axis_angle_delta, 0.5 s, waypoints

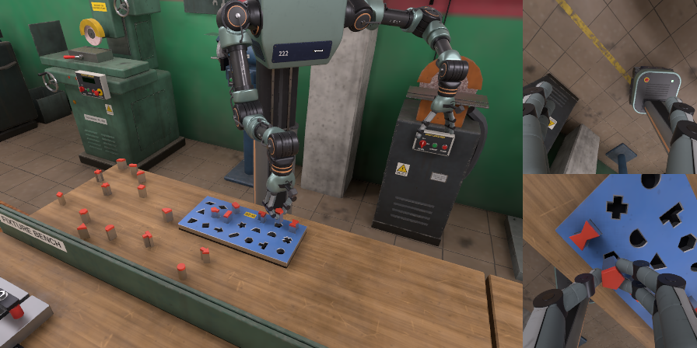R 499 -222 77, 0 -1 -100, 15 -99 1, 13, tips 0 -15 146, 12 15 147, -12 14 146. L 369 466 190, 0 0 -100, 0 -100 0, 126, tips 0 75 145, 12 -74 147, -12 -74 147. Base. Camera 1255 -548 730, -80 28 -53, 33 94 0

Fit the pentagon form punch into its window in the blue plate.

right position: 0.0 0.0 -1.0; rotation: -0.17 -0.99 0.01 1.5; gripper: 0.0; thumb: 0.0 1.1 -0.4; index: 0.0 -1.0 -0.3; middle: 0.0 -0.8 -0.3
left position: -0.1 -0.1 0.1; rotation: 0.42 -0.85 0.33 0.1
base: -0.1 0.0 0.0
